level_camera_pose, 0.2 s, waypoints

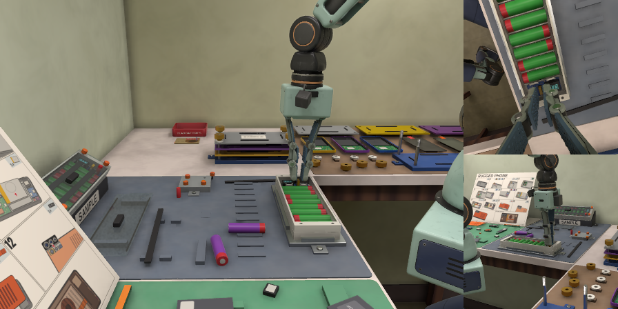R 147 268 741, -3 100 0, -100 -3 -1, 10. Base. Camera 1146, 0 30 95, 100 0 0
R537567435497600500400497499010 B500500500

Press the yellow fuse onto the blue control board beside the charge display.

hold
